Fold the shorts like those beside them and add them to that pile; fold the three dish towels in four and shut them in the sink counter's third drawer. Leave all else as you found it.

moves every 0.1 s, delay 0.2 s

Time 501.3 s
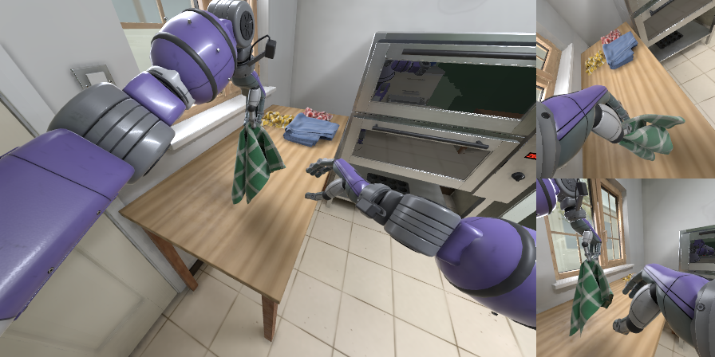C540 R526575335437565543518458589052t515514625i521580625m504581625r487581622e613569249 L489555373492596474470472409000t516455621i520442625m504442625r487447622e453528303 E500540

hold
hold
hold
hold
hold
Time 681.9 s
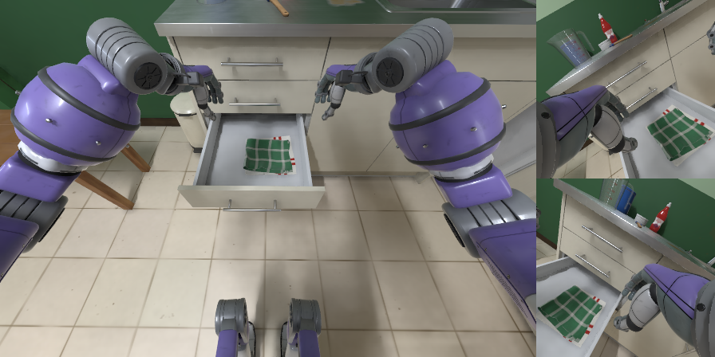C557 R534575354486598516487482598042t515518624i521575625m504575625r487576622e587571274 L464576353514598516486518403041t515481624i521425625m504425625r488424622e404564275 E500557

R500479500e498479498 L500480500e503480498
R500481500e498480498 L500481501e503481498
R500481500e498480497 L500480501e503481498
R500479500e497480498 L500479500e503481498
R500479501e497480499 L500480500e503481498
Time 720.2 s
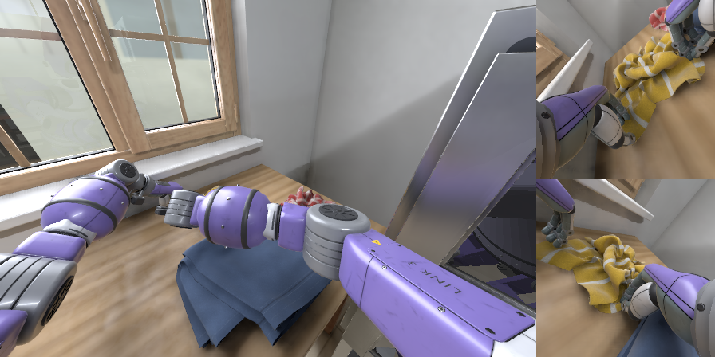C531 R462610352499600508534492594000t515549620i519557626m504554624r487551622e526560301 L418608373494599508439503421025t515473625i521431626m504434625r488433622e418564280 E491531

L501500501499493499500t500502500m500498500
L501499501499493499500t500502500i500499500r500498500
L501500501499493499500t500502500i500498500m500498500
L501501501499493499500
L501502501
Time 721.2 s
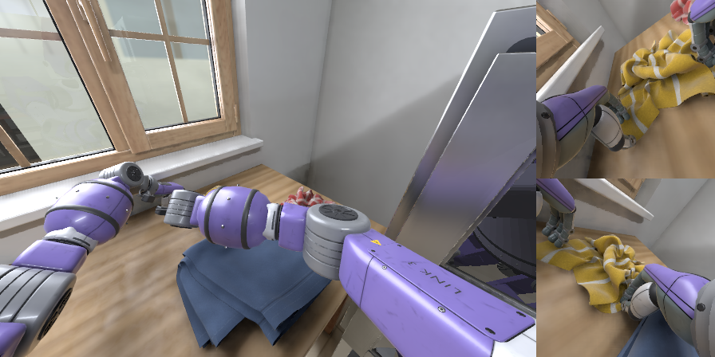C531 R462610352499600508534492594000t515549620i519557626m504554624r487551622e526560301 L419609373495600505453502412031t515476624i521430626m504430625r488430622e417567279 E491531

L500500501
hold
hold
L500501500
hold
hold
L499501501
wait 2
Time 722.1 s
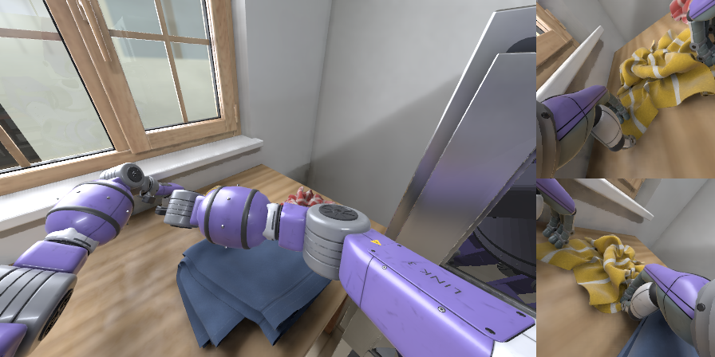C531 R462610352499600508534492594000t515549620i519557626m504554624r487551622e526560301 L419610374495600505453502412031t515476624i521430626m504430625r488430622e417567279 E491531

hold
L500501500
L500502500
hold
hold
hold
L500502500
L500503500t501500500
Li501500499
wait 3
Lt501499501i500501501m500501500r500501500
Lt501496499i499501500r500504500
Lt502485497i499506499m500505499r500505500
L500503501501500500500t503475493i499512497m500508498r500505500
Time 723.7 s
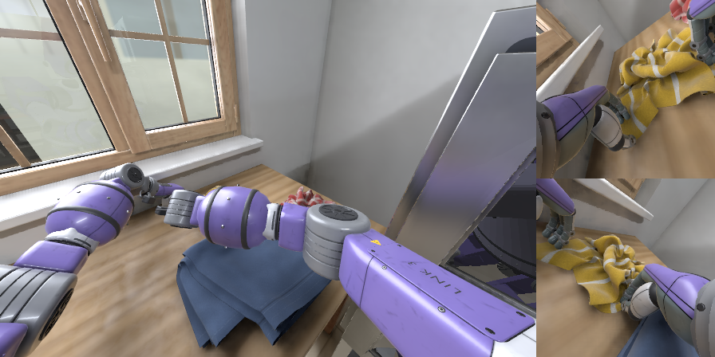C531 R462610352499600509534492594000t515549620i519557626m504554624r487551622e526560301 L419610374495600505453502412028t515474624i521431625m504431625r488432622e417567279 E491531

Lt502476492i500513497m500508498
L499502500501500499500i500511497m500507498r500503500
Lt500494498i500506498m500504499r500504500
L500501500t500499500i500505499m500502500
L500501500501500500500t500500501i500504500r500503499
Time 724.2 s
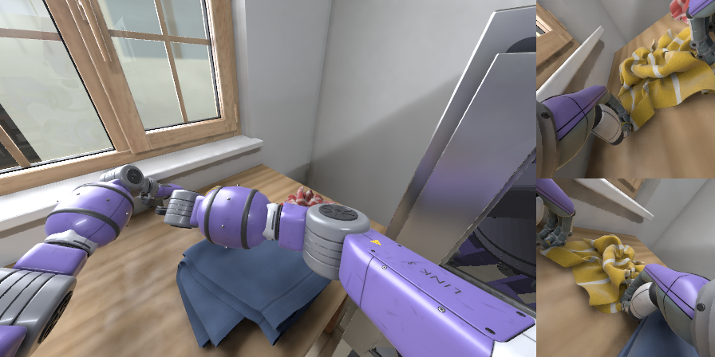C531 R462610352499600508534492594000t515549620i519557626m504554624r487551622e526560301 L419611374496600506453504412000t516454619i521439623m504440623r488439622e417568278 E491531

Lt500501501m500502500
Lr500502500
L500502500500500499500t500500501m500502500r500502500
L500502500501500499500r500502500
Lt500497500i500504499m500502500r500502500
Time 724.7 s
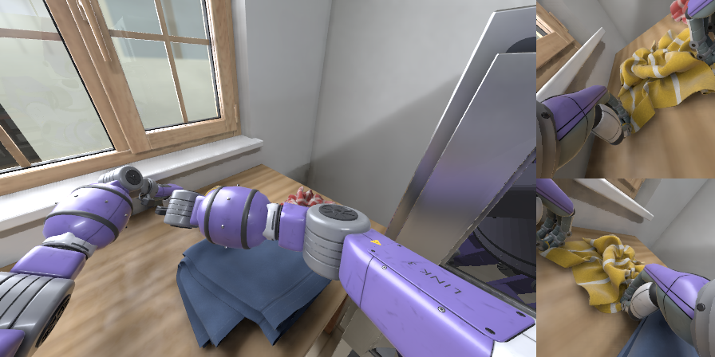C531 R462610352499600508534492594000t515549620i519557626m504554624r487551622e525560301 L419610374496600508453505412001t516456621i521441624m504441624r488442622e417569277 E491531

Lt501494498i500505498m500503499
L500501500500500500500t501492497i499507498m500504499r500502500
L499502500501500500500t501490496i499508498m500505499
Lt501487495i499510497
Lt502484493i500512496m500506498r500501500
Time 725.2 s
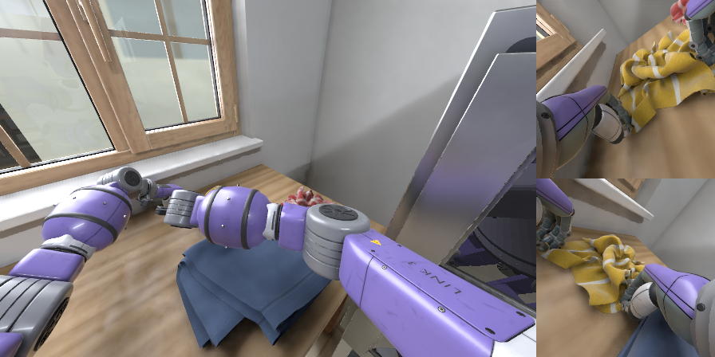C531 R462610352499600508534492594000t515549620i519557626m504554624r487551622e526560301 L419610373497600509453507412000t516456621i521441624m504443624r488444621e416570276 E491531

L499502501500500500500t502482491i500513495m501507497r500501500
L499502501501500499500t502481491i499514495r500502500
L500502500
Lt502480490i499515494m500507497
Lt502479490i499516494
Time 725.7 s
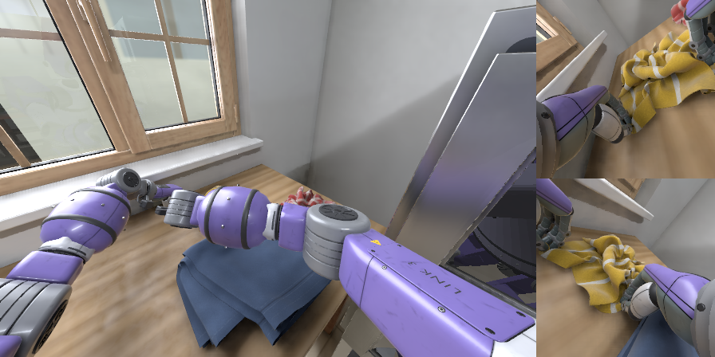C531 R462610352499600508534492594000t515549620i519557626m504554624r487551622e526560301 L419610374498599511453509412000t516456622i521441625m505444624r488446621e416571276 E491531

hold
L500502501500500500500r500501500
Lm501507497
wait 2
R500500500 L499499500
R500497500 L499496500
R500495501 L500494501m500507497
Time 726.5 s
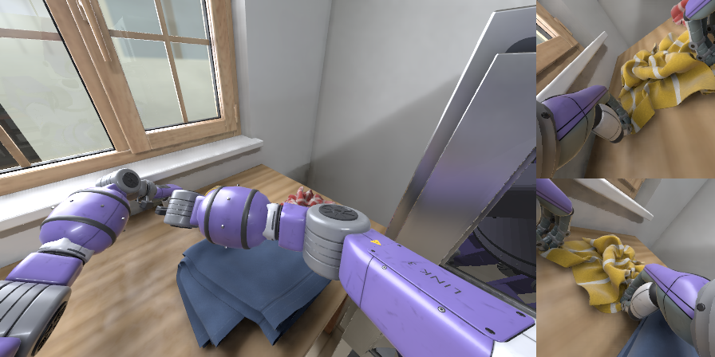C531 R462610352499600508534492594000t515549620i519557625m504554624r487551622e526560301 L419610373498599511453509412000t516456622i520441625m505445624r488448621e416571276 E491531

R501493501 L500492500
R500489499501499500500e502488504 L499489497501499500500
R500486497501498499500e503482506 L498487495501498499500i500517493
R499485497501498499500e503485505 L498487494501498499500t503478489
R499485497501498500500e503491503 L498487493501498500500
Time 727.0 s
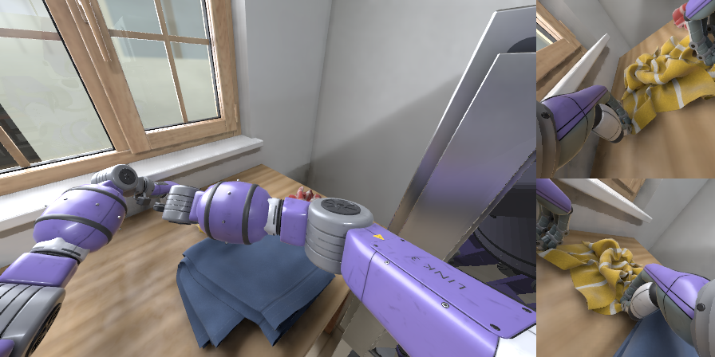C531 R462605352500600509533491594000t514549620i519557625m504554624r487551622e527556302 L419605372498599512455510411000t516456622i520441625m504445624r488448621e414571274 E491531

R499485497501498500500e504493502 L498487493501498500500
R500484497501498500500e503491503 L498486493501498499500
R500486497501498499500e503494502 L498487493501498499500
R499485497e501492502 L498486493
R499486497501499500500e501493502 L498487493501499499500e491498494
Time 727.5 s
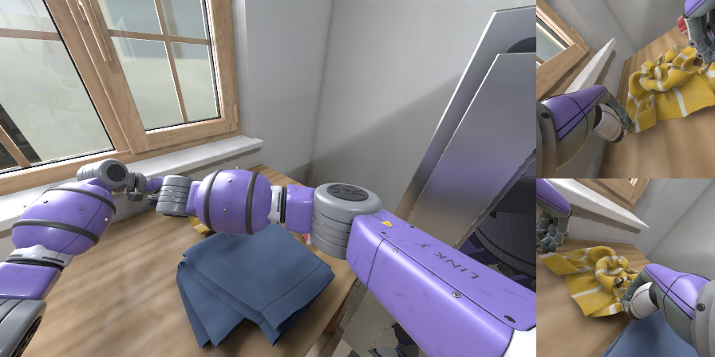C531 R461597350500599511529489595000t514549620i519557625m504554624r487551622e528551304 L418598369498599514458512410000t516456622i520441625m504445624r488448621e409572270 E491531

R500487497501498500500 L498487494501498499500
R500492498
L500498499
hold
hold
